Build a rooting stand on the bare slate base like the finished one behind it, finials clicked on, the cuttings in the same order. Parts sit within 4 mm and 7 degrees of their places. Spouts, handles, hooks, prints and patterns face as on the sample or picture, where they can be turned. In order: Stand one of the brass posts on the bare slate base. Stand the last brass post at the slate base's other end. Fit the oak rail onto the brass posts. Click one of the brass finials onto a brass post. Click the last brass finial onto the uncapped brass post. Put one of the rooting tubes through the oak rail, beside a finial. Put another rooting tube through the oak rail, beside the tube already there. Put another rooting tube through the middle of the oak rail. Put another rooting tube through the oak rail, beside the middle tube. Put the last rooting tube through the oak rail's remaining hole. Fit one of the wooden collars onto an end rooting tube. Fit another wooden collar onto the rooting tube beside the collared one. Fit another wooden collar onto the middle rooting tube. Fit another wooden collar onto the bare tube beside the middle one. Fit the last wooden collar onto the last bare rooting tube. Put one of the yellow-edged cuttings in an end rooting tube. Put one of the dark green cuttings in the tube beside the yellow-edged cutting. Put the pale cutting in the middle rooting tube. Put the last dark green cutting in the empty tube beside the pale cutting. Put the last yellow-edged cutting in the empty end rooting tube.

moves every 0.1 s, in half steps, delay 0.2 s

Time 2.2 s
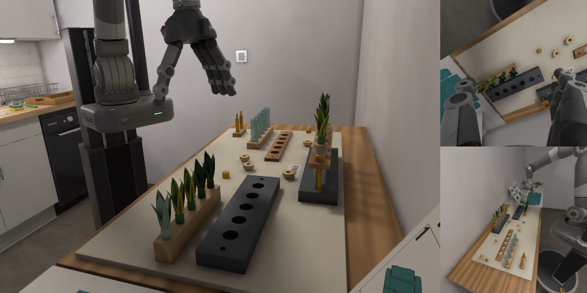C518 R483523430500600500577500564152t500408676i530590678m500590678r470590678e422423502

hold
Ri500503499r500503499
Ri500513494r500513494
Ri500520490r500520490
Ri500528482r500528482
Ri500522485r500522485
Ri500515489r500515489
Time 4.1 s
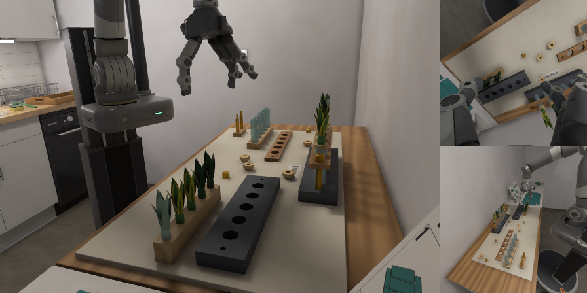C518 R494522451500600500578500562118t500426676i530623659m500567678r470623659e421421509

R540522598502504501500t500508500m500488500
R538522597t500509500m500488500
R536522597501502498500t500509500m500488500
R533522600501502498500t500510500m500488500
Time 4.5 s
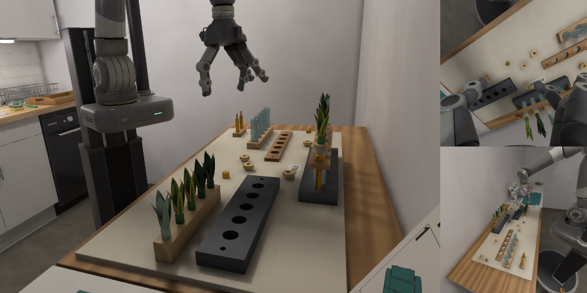C518 R505527475499600500580501560093t500435676i530623659m500550678r470623659e422421514

R529522601t500510500m500488500
R527524600502502499500t500510500m500488500
R527524600t500510500m500495500
R524524602500502500500t500511500m500495500
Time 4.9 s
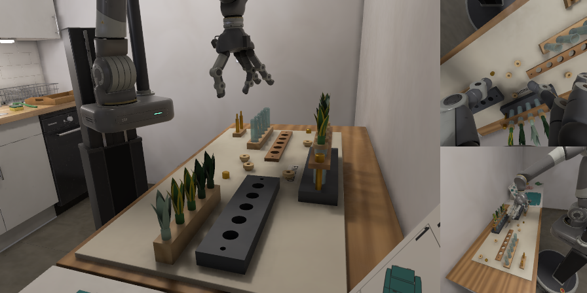C518 R512532498500600500581500559068t500445676i530623659m500536678r470623659e425421517

R522522601500502500500t500512500
R520522603502502499500t500512500
R516522602502502499500t500512500
R514522603501502498500t500505499i500501499m500491498r500501499
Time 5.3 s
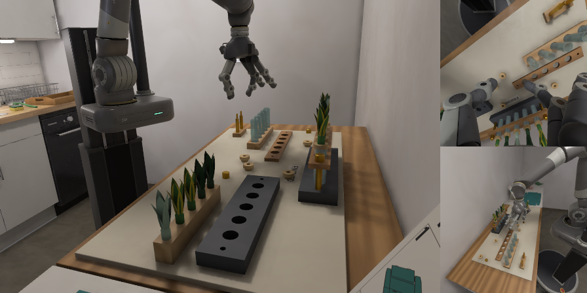C518 R517537518499600499582501557053t500456676i530623659m500532678r470623659e429422517

R511524605501502498500t500517495i500499501m500471490r500499501
R509524604t500505499i500502498m500494499r500502498
R507524603502502501500t500502501i500503497m500509503r500503497
R505524603502504501500
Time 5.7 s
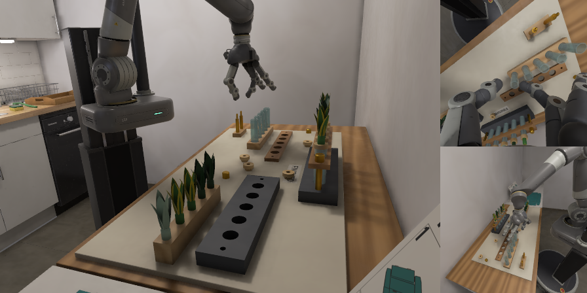C518 R520543544500600499583500556020t500470674i530622660m500513673r470622660e438424519

R503526604i500504496r500504496
R501530604501502498500
R498534599
R497534586502502499500
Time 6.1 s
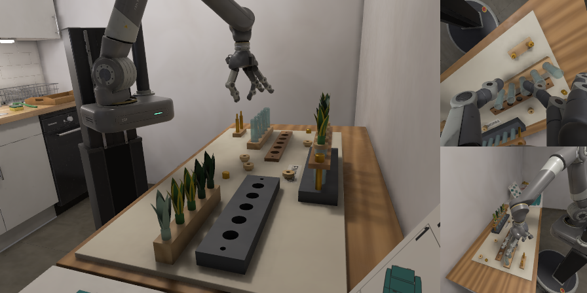C518 R521549568499600499584501554040t500467676i530622660m500530678r470622660e449429524

R495536571
R496532546
R498528524
R500520508
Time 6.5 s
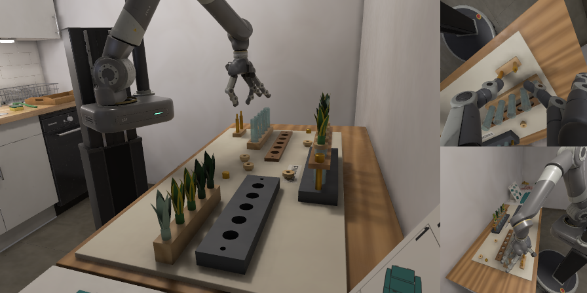C518 R520557584499600500585501553040t500467676i530622660m500531678r470622660e458433530

R500514500
hold
R500502500
R500500500
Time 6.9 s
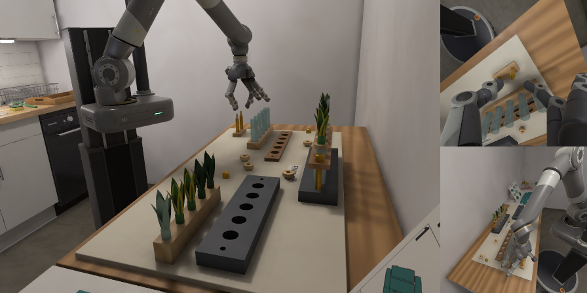C518 R520560585500600500585500553040t500467676i530622660m500531678r470622660e460435531

hold
R498500499500502500500t500501500i500503497m500498500r500503497
R498508499t500505500m500494500
R498522499
R498534499t500505500m500494500
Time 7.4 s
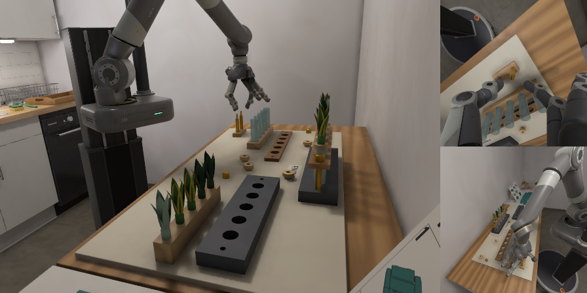C518 R520561585500600500585500552038t500468676i530621660m500529678r470621660e460435531

R498540501t500505500m500494500
R498540501t500505500m500494500
R498534499t500505500m500494500
R498524499t500505500m500494500
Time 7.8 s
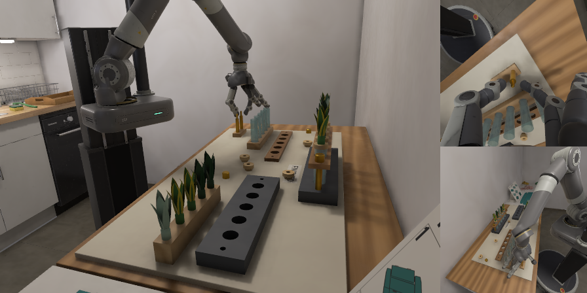C518 R520570585500600500585500552024t500474676i530621660m500522678r470621660e465438532

R500516500t500505500m500494500
Rt500505500m500494500
R500502500t500505500m500494500
Rt500501500m500497499
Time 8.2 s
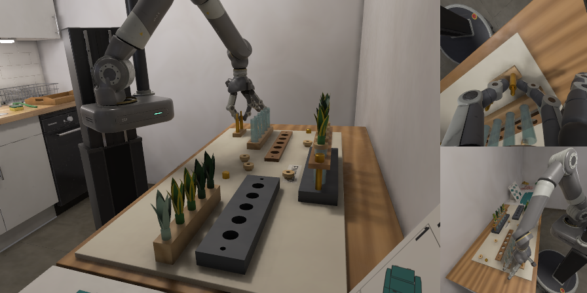C518 R520574585500600500585500552013t500479676i530621660m500515679r470621660e467440533

Rt500508497i500502499m500487494r500502498
R500500500498500499500t500514493i500498502m500477488r500498502
Rt500519491i500494505m500471484r500494505
Ri500492506m500472485r500492506
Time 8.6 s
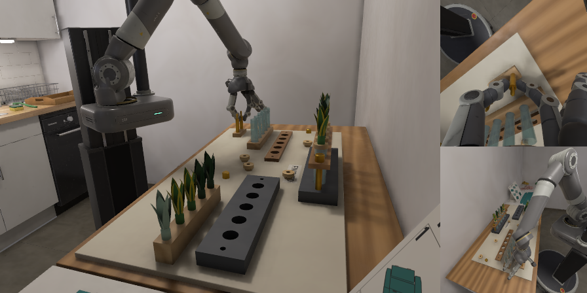C518 R520574585500600500585500552010t500481676i530621660m500514678r470620661e466440533

R498490499i500492506m500471485r500492506
R498474499i500493505r500494505
R499456498i500492505r500494504
R499442496i500492505r500496502
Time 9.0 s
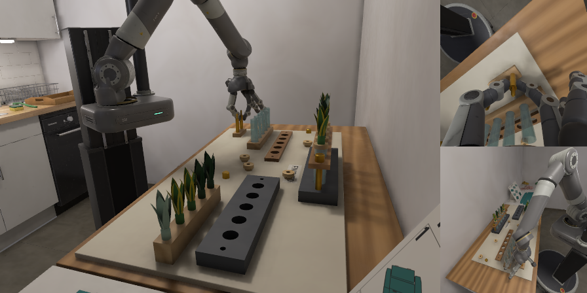C518 R520571585500600499585500552009t500482675i530612667m500513678r470612668e465438533

R500426485500498500500
R502414471500496500500i500494504
R501416449500496500500
R501428426502498501500
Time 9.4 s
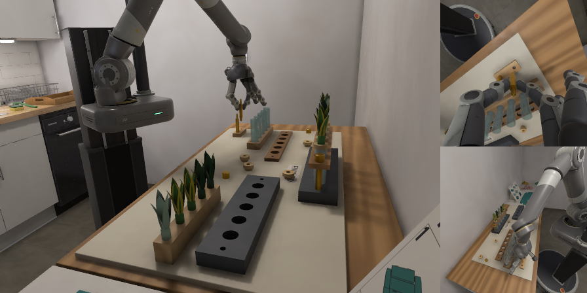C518 R520555582501600500584499554008t500482675i530604672m500513678r470602674e455432529

R504444410502496501500i500499500
R504462402i500501499
R503476395498496501500
R502488393498496499500i500498501
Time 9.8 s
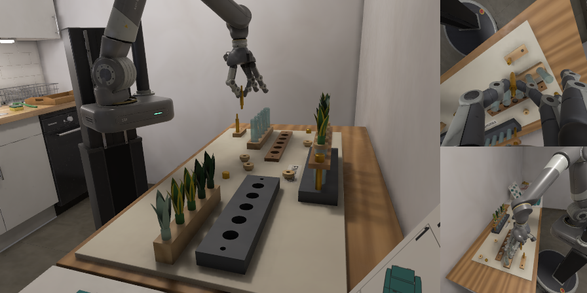C518 R520542563501600501583498556008t500482675i530601674m500513678r470602674e442425523

R502494393500496500500
R504498393
R504500393500498500500
R504500393498496499500
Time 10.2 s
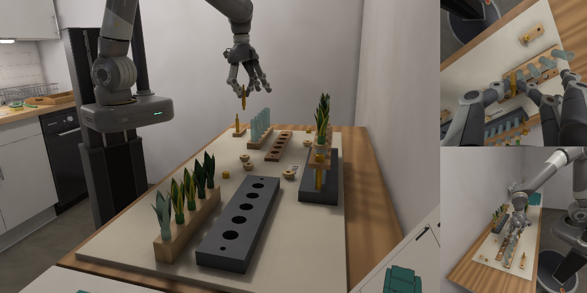C518 R521541539502600501581498558008t500482675i530600675m500513678r470602674e436423519

R502500393498496499500
R502502393500496500500
R504502393
R504500393500498500500
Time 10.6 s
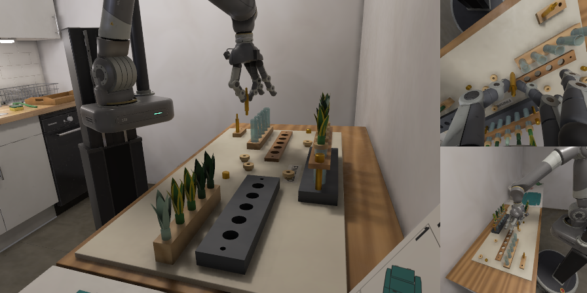C518 R521541515502600502579497561008t500482675i530600675m500513678r470602674e434423514

R502500393498496499500
R502500393498496499500
R504500393500496500500
R504500393501496498500
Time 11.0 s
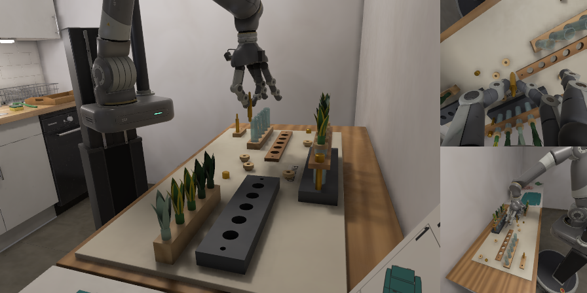C518 R522541490502600502578497563008t500482675i530600675m500513678r470602674e435425507

R502504393499496498500
R502506395498496499500
R503512395
R503522395500498500500
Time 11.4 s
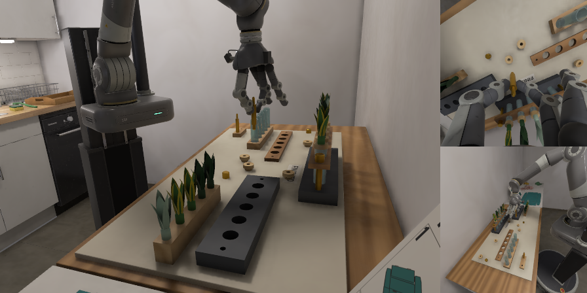C518 R522542469503600502576496565008t500482675i530600675m500513678r470602674e437427500

R504534402501496498500
R502548409499496498500
R502558430498496499500
R503562459
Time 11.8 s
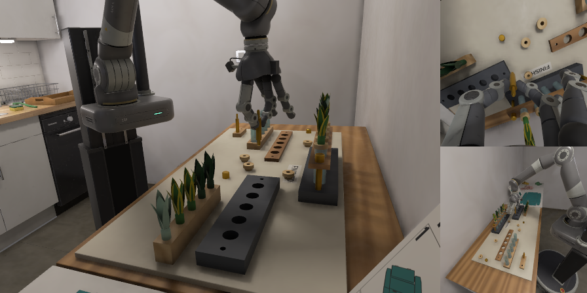C518 R523550444503600503574496568008t500482675i530600675m500513678r470602674e444436485

R501552482499498498500
R500536494
R498524499
R499514502
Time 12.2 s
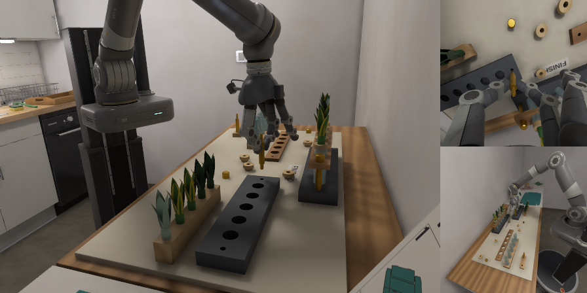C518 R523561438503600503572496569008t500482675i530600675m500513678r470602674e447441478

R499506502
hold
hold
hold
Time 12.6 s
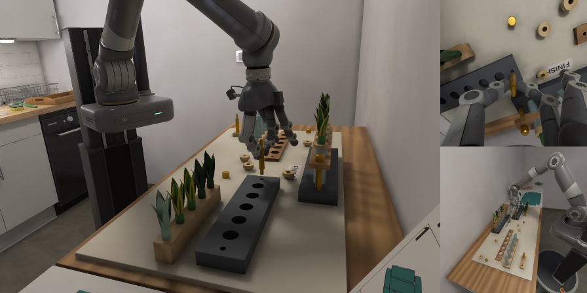C518 R523564438504600502572496569008t500482675i530600675m500513678r470602674e448442477

R502500501
R501504502499500502500
R499508502
R500508500
R500508500
